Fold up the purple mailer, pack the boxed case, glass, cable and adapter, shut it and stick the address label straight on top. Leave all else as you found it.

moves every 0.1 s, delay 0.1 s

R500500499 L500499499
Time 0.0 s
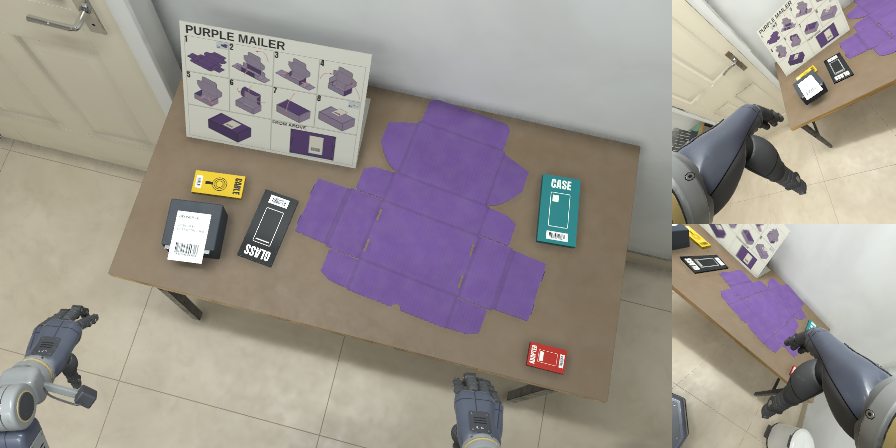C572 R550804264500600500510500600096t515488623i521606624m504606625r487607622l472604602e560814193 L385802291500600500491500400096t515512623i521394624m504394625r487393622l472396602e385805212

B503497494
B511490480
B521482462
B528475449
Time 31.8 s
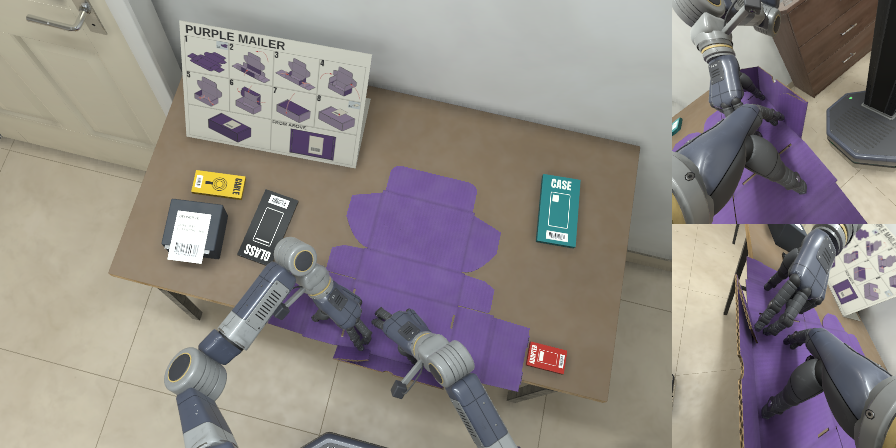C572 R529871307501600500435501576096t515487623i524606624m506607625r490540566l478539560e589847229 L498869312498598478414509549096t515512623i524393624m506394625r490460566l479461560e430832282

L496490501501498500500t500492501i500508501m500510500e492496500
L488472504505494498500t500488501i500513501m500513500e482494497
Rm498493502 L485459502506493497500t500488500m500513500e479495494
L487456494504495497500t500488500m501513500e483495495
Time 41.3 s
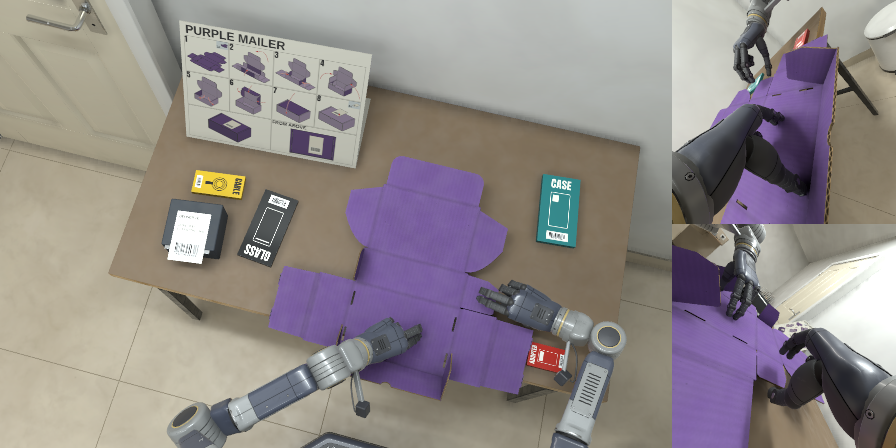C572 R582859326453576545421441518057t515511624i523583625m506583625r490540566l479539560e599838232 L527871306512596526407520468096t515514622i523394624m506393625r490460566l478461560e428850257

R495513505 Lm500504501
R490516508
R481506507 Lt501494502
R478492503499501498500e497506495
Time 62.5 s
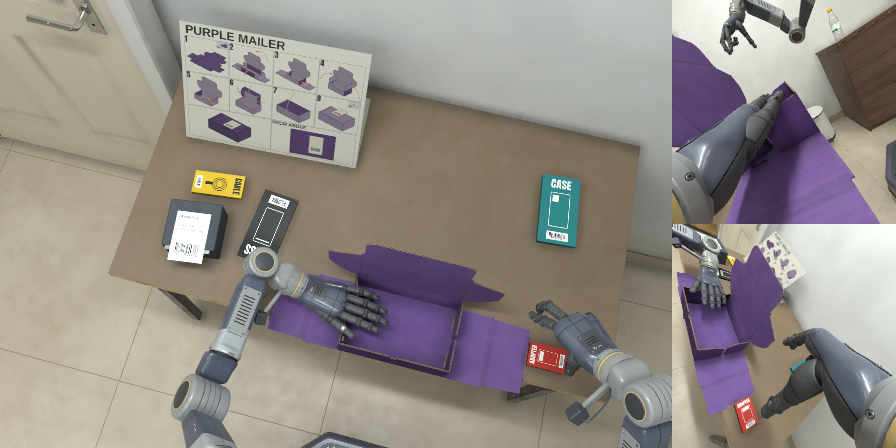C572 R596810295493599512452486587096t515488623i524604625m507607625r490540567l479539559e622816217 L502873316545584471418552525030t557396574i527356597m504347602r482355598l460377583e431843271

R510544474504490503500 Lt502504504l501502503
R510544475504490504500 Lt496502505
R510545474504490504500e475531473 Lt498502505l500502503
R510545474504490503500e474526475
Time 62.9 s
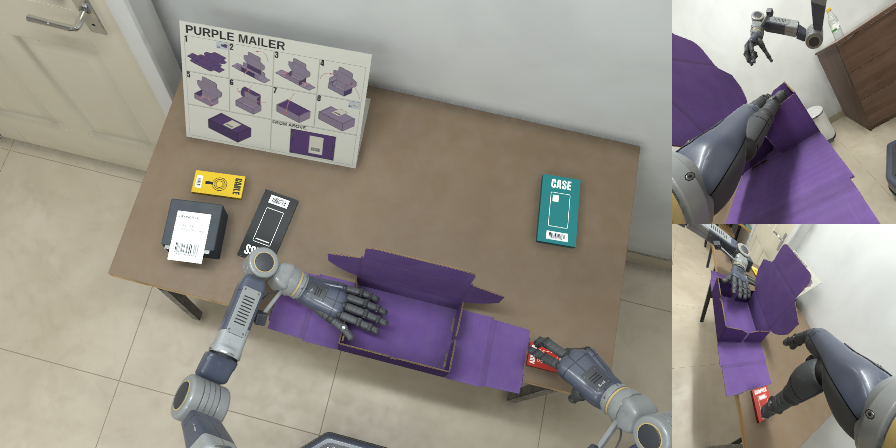C572 R601829283485597517440477577096t515488623i524604625m507607625r490540567l479539559e612834204 L502873316546584471419553525032t558398574i527356597m504347602r482355598l461378585e431843271

R510544474504490503500e474523481 Lt497502504
R510545474504489504500e475519485 Ll499502502
R510545475505489503500e479515487
R507534481504492502500 Lt501503503
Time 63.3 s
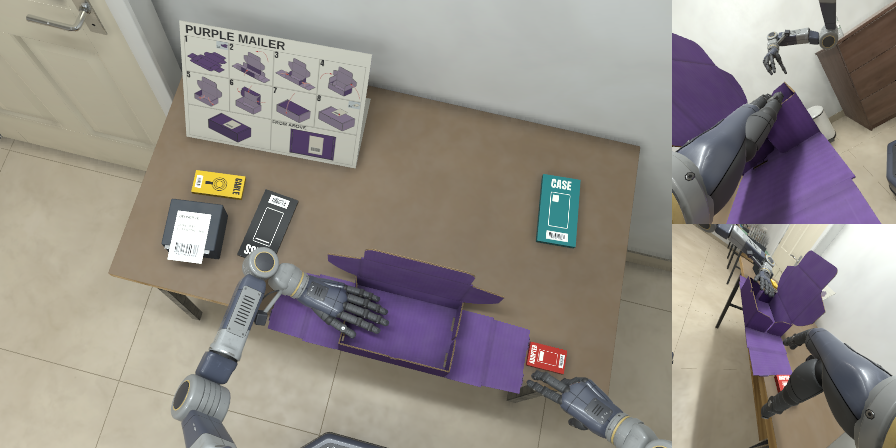C572 R606850272476595521431468564096t515488623i524604625m507607625r490540567l479539559e600845194 L502873316546584472419552525030t552396575i527356597m504347602r482355598l461377585e431843271

R503515491 Lt503503503
hold
Lt504503503
Lt504503503
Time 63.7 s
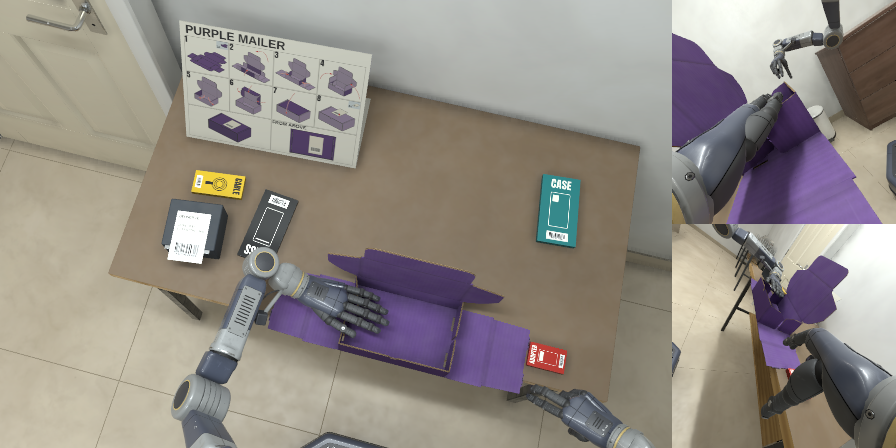C572 R607856268474594522428465560096t515488623i524604625m507607625r490540567l479539559e596848192 L502873316546584472419552525030t552396575i527356597m504347602r482355598l461378585e431843271

Ll499501501
R500503500500500501500
R504520497505499506500
R508539493509499511500 Lt505503503l499501502
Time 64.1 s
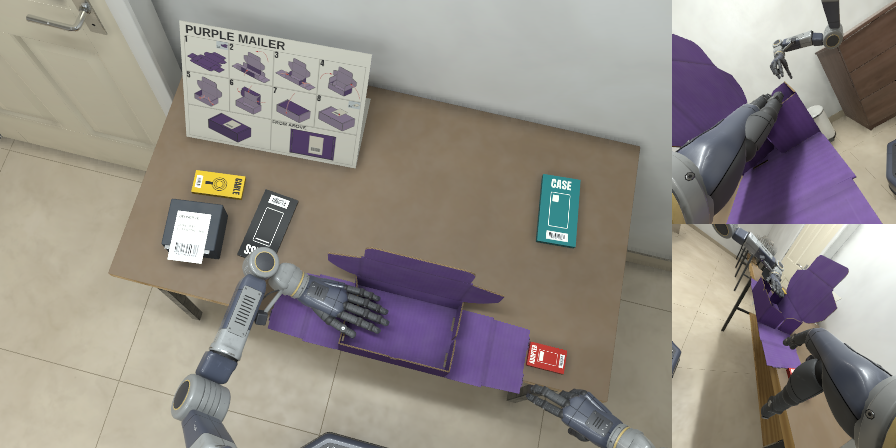C572 R607858268472593523428464559096t515488623i524604625m507607625r490540567l479539559e596848192 L502873317545584472419552525030t553396574i527356597m504347602r482355598l460377585e431843271

R510547492510500512500
R509547494510500511500 Lt504503503l499502502
R504545498506499506500 Ll498502502
R499541502e502499504 Ll498502502
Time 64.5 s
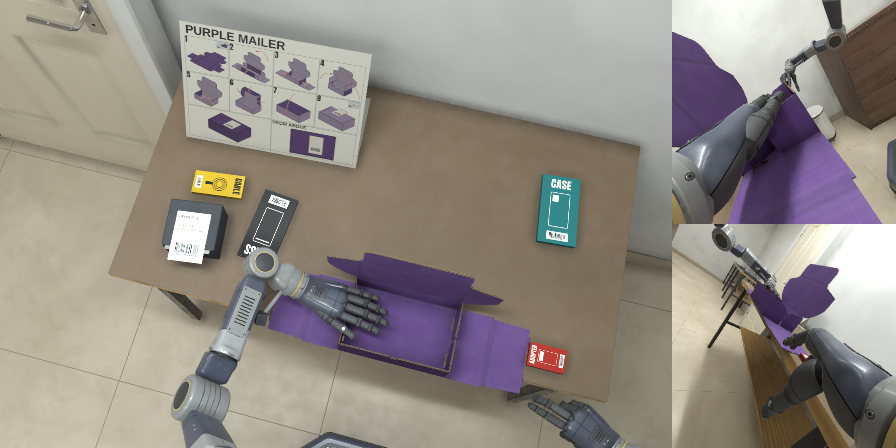C572 R611878266456582536436443552096t515488623i524604625m507607625r490540567l479539559e591851193 L503873316546585472419552526030t555396575i527356597m504347602r482355598l461376585e431843271

R492530505500500500500e498501502 Lt503503503l498501501
R486518508 Lt502503503l498502502
R482505510 Ll498501501
R481491510 Lt502502503
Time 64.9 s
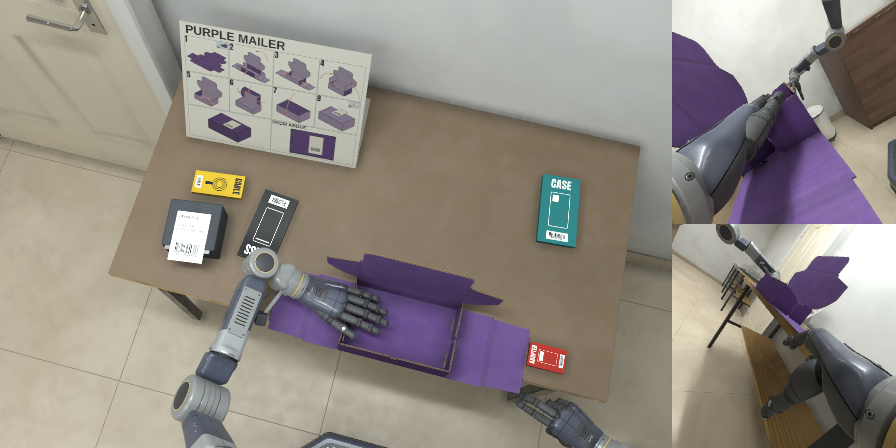C572 R607890268455582536437442551096t515488623i524604625m507607625r490540567l479539559e590852195 L503873316546585473419552526029t553396575i527356597m504347602r482355598l460377585e431843271

R486476506 Lt501502503
R492464503499499499500
R494459504498496497500 Lt502503504l499502501
R492459506496492495500e518491501 Lt503503503l499502501
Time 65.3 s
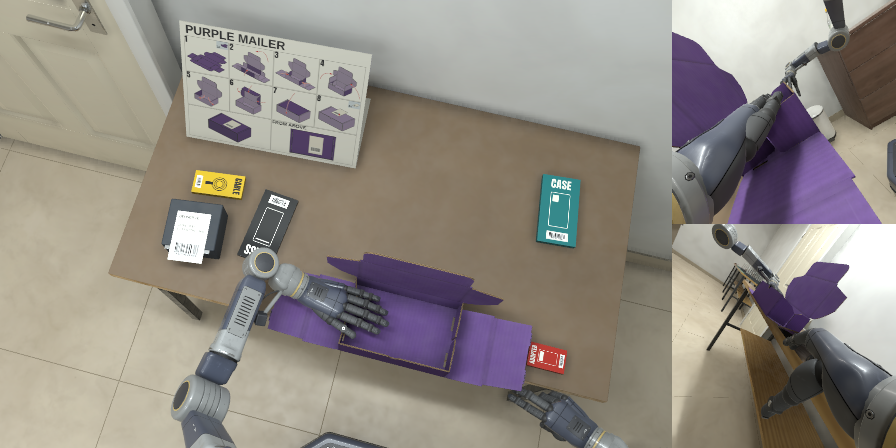C572 R602878271456583535435444551096t515488623i524604625m507606625r490540567l479539559e586854194 L502873316546585473419552526029t552395574i527356597m504347602r482355598l460376584e431843271

R488460509495488494500 Lt504503503
R485462512495486493500 Ll499502500
R482465517495486491500m499501500
R479469521496486491500e532478519 Lt503504503l498501500
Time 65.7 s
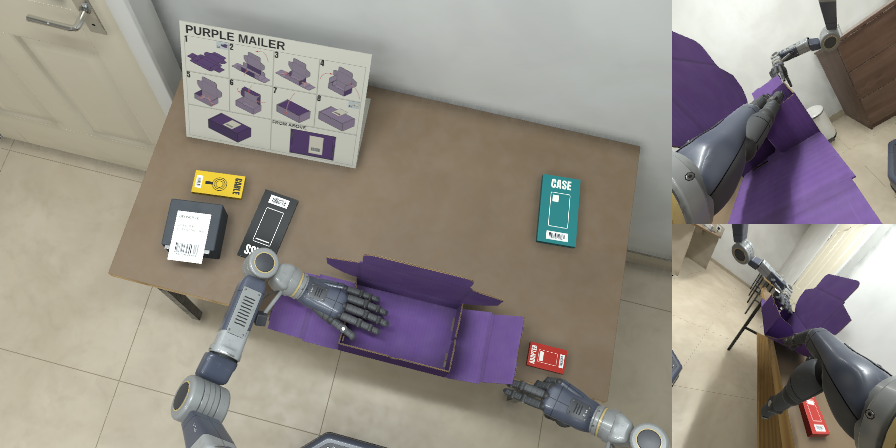C572 R597861275461590521421455542096t515488623i524604625m507606625r490540567l479539559e596849197 L502873316546585473419552526029t555396574i527356597m504347602r482355598l460377586e431843271

R476473524496486491500e533473521 Lt503504503l498501499
R474477525497487490500e526474528 Ll498500498
R471480524497491490500e516480529 Ll498499497
R467482522497495490500m500502500e510484527 Lt508504502l498499496
